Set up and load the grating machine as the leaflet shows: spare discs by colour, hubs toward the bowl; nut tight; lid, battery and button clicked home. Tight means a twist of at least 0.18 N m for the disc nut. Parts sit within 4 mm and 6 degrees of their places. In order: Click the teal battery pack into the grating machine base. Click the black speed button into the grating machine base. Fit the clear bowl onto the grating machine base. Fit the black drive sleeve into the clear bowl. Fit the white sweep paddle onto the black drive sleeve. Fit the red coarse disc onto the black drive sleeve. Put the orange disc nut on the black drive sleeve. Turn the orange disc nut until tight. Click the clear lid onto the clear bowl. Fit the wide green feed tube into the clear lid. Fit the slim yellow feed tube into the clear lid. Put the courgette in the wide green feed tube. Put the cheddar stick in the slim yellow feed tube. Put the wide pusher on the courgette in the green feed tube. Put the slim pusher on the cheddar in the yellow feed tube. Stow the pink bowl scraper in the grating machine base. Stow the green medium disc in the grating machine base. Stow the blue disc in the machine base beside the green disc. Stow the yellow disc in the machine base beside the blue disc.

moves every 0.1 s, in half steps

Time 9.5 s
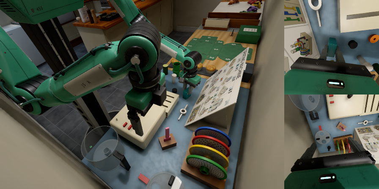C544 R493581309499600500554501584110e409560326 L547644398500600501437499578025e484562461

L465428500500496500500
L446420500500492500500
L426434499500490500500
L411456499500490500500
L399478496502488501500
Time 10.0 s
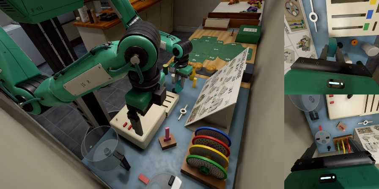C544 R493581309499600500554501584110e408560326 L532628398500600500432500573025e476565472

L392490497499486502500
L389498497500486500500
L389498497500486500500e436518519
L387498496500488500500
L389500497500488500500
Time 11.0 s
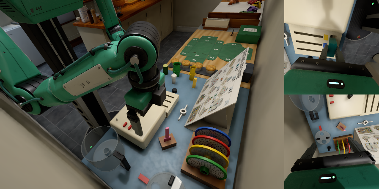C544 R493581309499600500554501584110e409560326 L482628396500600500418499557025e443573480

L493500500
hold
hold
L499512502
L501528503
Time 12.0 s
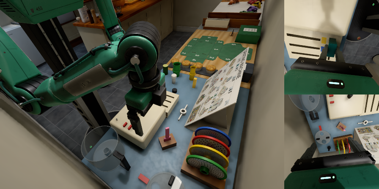C544 R493581309499600500554501584110e409560326 L482636396499600500418499557025e442573480

hold
L499500502501500498500
hold
hold
L499508502
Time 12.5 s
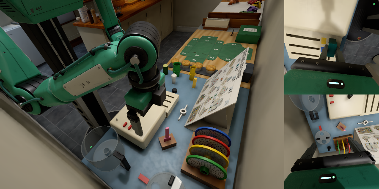C544 R493581309499600500554501584110e409560326 L482637396499600500418499557025e442573480

L499518502
L499524502
L499526502
L501526503
L501532503
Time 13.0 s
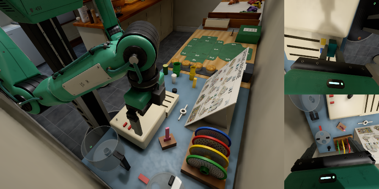C544 R492581309499600500554501584110e409560326 L482639396499600501418499557025e442573479

L501538503
L501534503
L501530503
L501532503
hold
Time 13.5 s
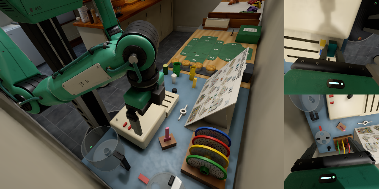C544 R492581310499600500554501584110e409560326 L482642396499600500418499557025e442573478

hold
hold
hold
L501518503e505500503
L501506503e506500506
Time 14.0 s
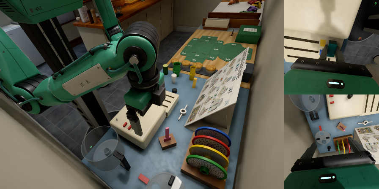C544 R493581309499600500554501584110e409560326 L482642396500600500418499557025e442573478

L499500502
L499496502
hold
L499494502
hold
hold
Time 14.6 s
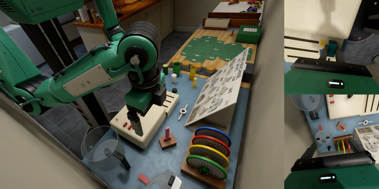C544 R493581309499600500554501584110e409560326 L482642396499600500418499557025e442573479

L499496502500500500518
hold
hold
hold
L500486500
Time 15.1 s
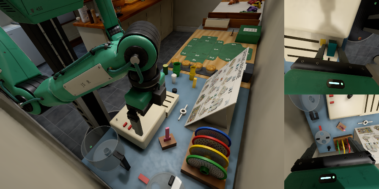C544 R493581309499600500554501584110e409560326 L482641396499600501418499557043e442573479

L502462501
L513450506500502500500
L528454512500504500500
L551470520500506500505
L576488528500510500500e555490513
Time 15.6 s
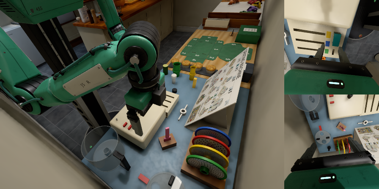C544 R493581309499600500554501584110e409560326 L490631399499600500420499559048e446572481

L593504532500512500500e567486513
L603514535501514498500e569484510
L603520535498514499500e564484507
L603522535498514499500e563484504
L597528534500512500500
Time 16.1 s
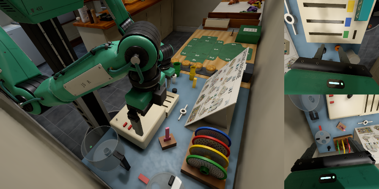C544 R493581309499600500554501584110e409560326 L517636408500600500428500569048e463568484

L589536531501512498500
L571536525499510497500
L548530518498506499500
L527518510
hold
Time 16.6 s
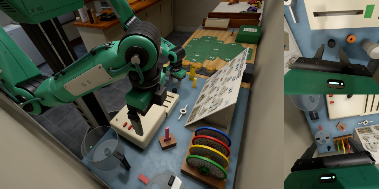C544 R493581309499600500554501584110e409560326 L532644413500600500432500573048e472566481

hold
L497498501
hold
L497512501
L497536501
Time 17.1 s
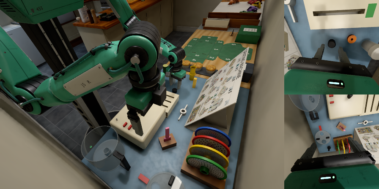C544 R493581309499600500554501584110e409560326 L531646413500600500432500573048e472566481

L496548500
L498544499
L498530499500502500500
L497514501
hold
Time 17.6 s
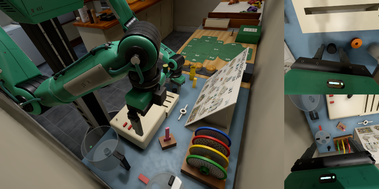C544 R493581309499600500554501584110e409560326 L531655413500600500432500574048e472567477

hold
L500498500501500498460
L500498500501500498460
L498498499500500500464
hold
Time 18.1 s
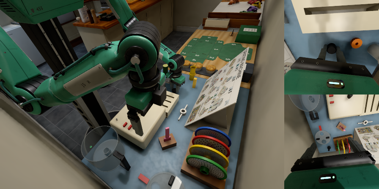C544 R493581309499600500554501584110e409560326 L531655413500600500433500574031e472567477

L496484500
L491462499
L477440495e496496526
L460424489e488498530
L440422479e478504524
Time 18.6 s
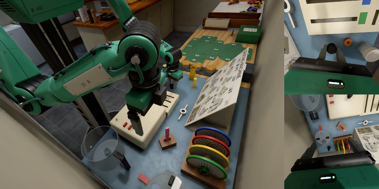C544 R493581309499600500554501584110e409560326 L526642411500600500432500574031e470566482

L424434474e470508514
L412450467e465510504
L405462460500502500500e461512495
L402472456e460514485
L406474451e462516479
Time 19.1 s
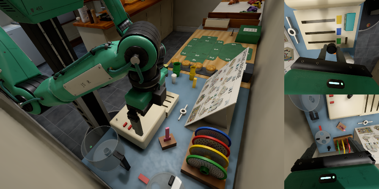C544 R493581309499600500554501584110e409560326 L503631401500600500433500574031e460569484

L408474448e462516470
L410472444e464514464
L411472443502502501500e465512457
L415472440e468510452
L418474435e467510447
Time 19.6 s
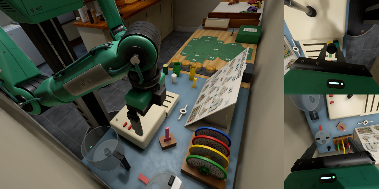C544 R493581309499600500554501584110e409560326 L480624386500600501434500575031e450573475

L421476430e469508441
L423480427500502500500e471506437
L425486423e471504433
L428496423e470500430
L432504420e472496427
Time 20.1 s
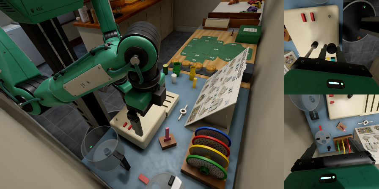C544 R493581309499600500554501584110e409560326 L460621366500600501434499575031e442574458

L437510419497502501500e475494426
L444514423e478492430
L454518437e483490440
L469518455e498490457
L484512476e510494476
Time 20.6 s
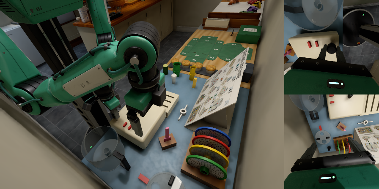C544 R493581309499600500554501584110e409560326 L449625349500600500435500576031e437572442

L494504494500500500500e511498490
hold
hold
hold
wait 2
L501500503
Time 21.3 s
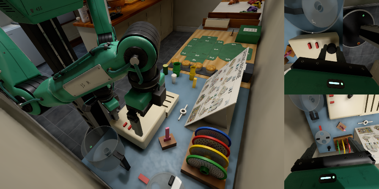C544 R493581309499600500554501584110e409560326 L448625348500600500435500576031e438572441

hold
hold
hold
L499512502
L501524503
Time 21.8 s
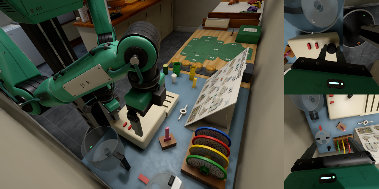C544 R493581309499600500554501584110e409560326 L448627348500600501435500576031e438572441

L501524503
L498520503
L499516502
L499516502
L499516502
